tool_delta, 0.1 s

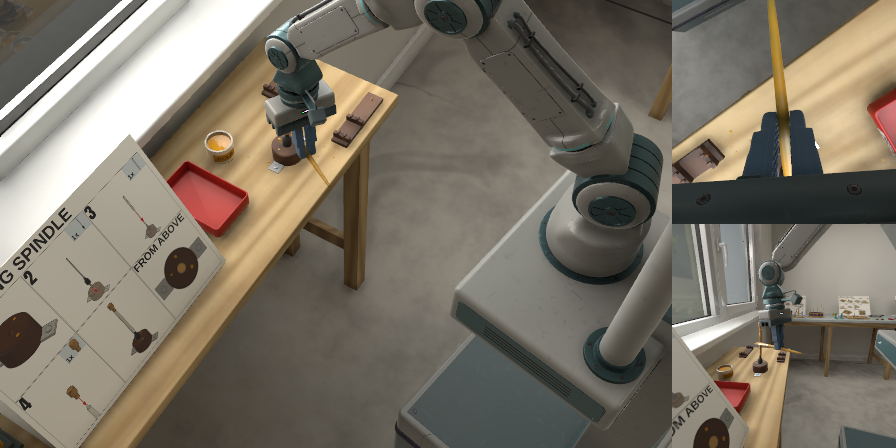R -64 1148 936, 5 99 -12, -88 -1 -47, 9. Base. Camera 1276, -1 83 56, 100 1 0

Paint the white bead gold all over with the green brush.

R499500507500500500491 B500500500
